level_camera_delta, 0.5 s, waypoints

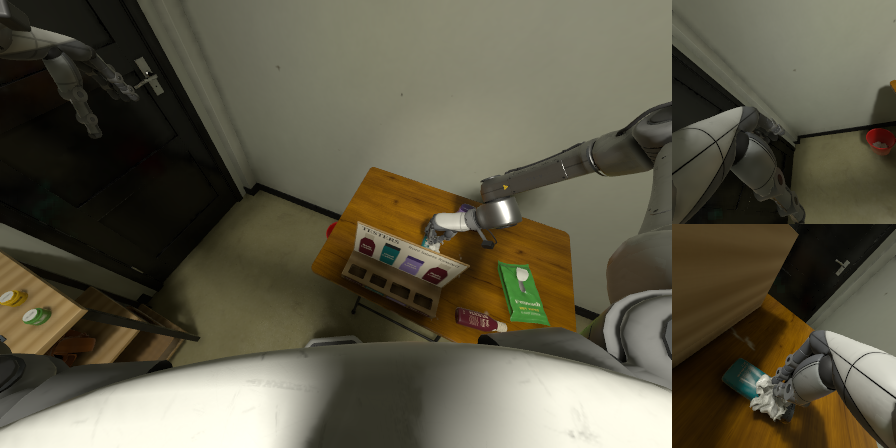R 350 705 393, -2 100 0, -90 -2 43, 0, tips 17 43 135, 26 55 136, 6 53 136, -11 51 132. L -420 238 411, 0 100 0, 7 0 -100, 104, tips 9 10 133, 25 -112 135, 6 -113 135, -11 -113 131. Base. Camera 768, 0 84 55, 100 0 0

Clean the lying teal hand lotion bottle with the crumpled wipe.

R500517500500500500500t502519492i496488495m500493496 L501500501 B500500500
